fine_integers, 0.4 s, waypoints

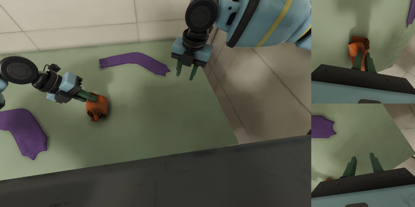R 511 -166 937, 0 -1 -100, -55 -84 0, 40. L 494 199 869, 3 -52 -85, 6 -85 52, 11. Base. Head -8 58. Camera 187 -9 1281, 52 -7 -85, -14 -99 0
51066,-16591,93708,30054,-8954,104,3983,49427,19939,86899,25879,884,218,1073,0,0,0,-1403,10138

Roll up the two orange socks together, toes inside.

51079,-16601,93693,30049,-8953,102,3983,49204,22322,85270,24173,1235,384,567,-1,14,0,-1386,10124
